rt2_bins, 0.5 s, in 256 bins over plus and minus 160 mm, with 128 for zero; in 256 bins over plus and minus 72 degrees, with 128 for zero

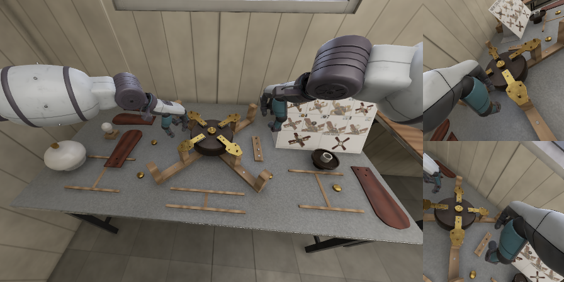R 640 -112 275, 1 1 -100, 96 28 2, 22, tips 24 28 133, 25 87 135, 9 54 92. L 657 234 155, 0 0 -100, -76 65 0, 20, tips 22 -30 153, 23 -86 155, 8 -54 93. Base. Camera 217 13 616, 66 11 -75, 16 -99 0

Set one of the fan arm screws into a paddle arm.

0 128 128 128 128 128 128 208 128 128 128 128 128 128 128 128 128 131 123 141 128 128 127 212 128 128 128 128 128 128 128 128 128 128 128 128
